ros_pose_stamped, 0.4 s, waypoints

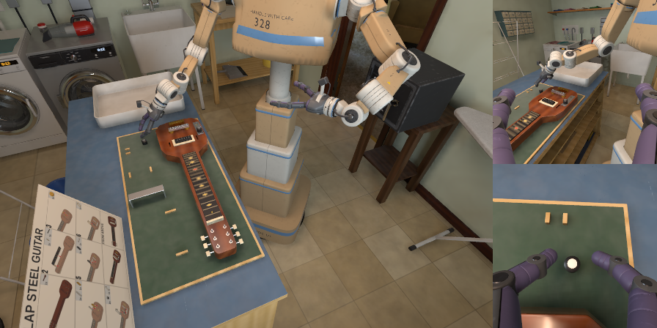R 459 -495 77, 46 -47 -76, -71 -70 0, 37, tips 0 -27 146, 0 26 146. L 381 129 372, -25 -97 -7, -97 25 0, 126, tips 0 75 146, 0 -74 147. Base. Camera 1205 325 888, -65 -27 -71, -38 93 -1
right_pose: {position: {x: 0.4588, y: -0.4949, z: 0.0774}, orientation: {x: 0.865, y: -0.361, z: 0.323, w: 0.135}}
right_gripper: {position: 0.0367}
right_thumb: {thumb_x: 0.0000, thumb_y: -0.0272, thumb_z: 0.1464}
right_index: {index_x: 0.0000, index_y: 0.0261, index_z: 0.1465}
left_pose: {position: {x: 0.3808, y: 0.1287, z: 0.3721}, orientation: {x: 0.448, y: -0.578, z: 0.416, w: 0.540}}
left_gripper: {position: 0.1261}
left_thumb: {thumb_x: 0.0000, thumb_y: 0.0746, thumb_z: 0.1460}
left_index: {index_x: 0.0000, index_y: -0.0741, index_z: 0.1465}
base: {forward: 0.0000, left: 0.0000, turn_left: 0.000}

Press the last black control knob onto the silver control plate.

right_pose: {position: {x: 0.4603, y: -0.4928, z: 0.0564}, orientation: {x: 0.865, y: -0.360, z: 0.323, w: 0.135}}
right_index: {index_x: 0.0000, index_y: 0.0262, index_z: 0.1464}
left_pose: {position: {x: 0.3808, y: 0.1286, z: 0.3721}, orientation: {x: 0.449, y: -0.577, z: 0.415, w: 0.541}}
